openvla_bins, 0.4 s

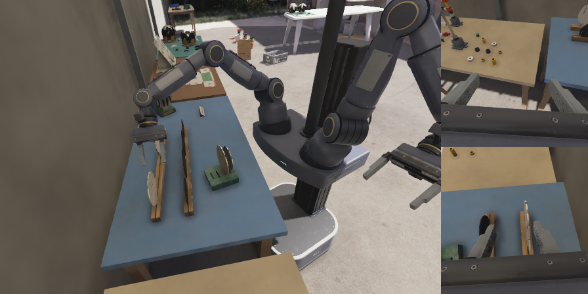R -237 49 777, 17 98 -9, -98 16 -9, 59. L 425 103 551, -76 65 2, -36 -44 82, 110. Base. Camera 694, -7 -79 -61

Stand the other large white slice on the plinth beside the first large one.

125 129 128 127 130 128 137 128 128 128 128 128 128 255 128 128 128
